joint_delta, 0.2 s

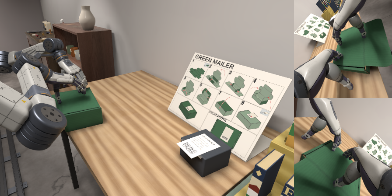R joints 41 29 -70 128 2 -98 73, 458 -52 905, 20 0 -98, 98 0 20, 91, tips 16 -8 123, 21 98 125, 4 98 125, -13 99 122, -28 97 106. L joints 40 31 -45 104 64 -74 -20, 505 59 894, 0 0 -100, -34 94 0, 96, tips 15 10 123, 22 -104 125, 4 -105 125, -13 -104 122, -28 -103 103. Torso joints 714. Base. Camera 209 -900 1293, 56 70 -44, 78 -63 0

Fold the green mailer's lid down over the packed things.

R510522512485530557472497t500503501i500499500m500500500r500500500l500502499 L502492500491477502532500t500500501i500500500m500501500r500501500l500500501 B500500500
